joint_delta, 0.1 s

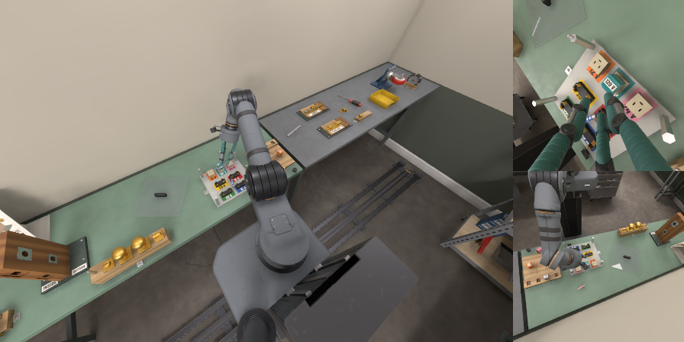R joints 17 2 71 66 2 78 42, 599 -58 94, -19 46 -87, 97 -5 -24, 29. Torso joints 865. Base. Camera 0 129 879, 47 -32 -82, -56 -83 0

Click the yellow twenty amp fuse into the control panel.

R516464501489464522302500 B500500500
